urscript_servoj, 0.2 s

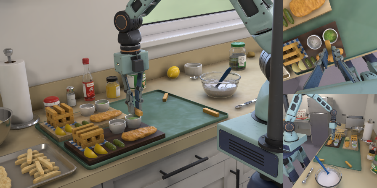R joints -53 24 -25 109 13 49 22, 413 239 105, 0 -1 -100, -1 -100 1, 15. Torso joints 410. Base. Camera -625 803 541, 82 -47 -32, -51 -86 -6
servoj([-0.9194, 0.4255, -0.4342, 1.9103, 0.2227, 0.8579, 0.3811])
rq_move(228)
set_torso([0.410])
set_base([0.000, 0.000, 0.0000])

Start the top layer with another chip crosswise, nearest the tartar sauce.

servoj([-0.9513, 0.4940, -0.3945, 1.7943, 0.2361, 0.8940, 0.4257])
rq_move(230)
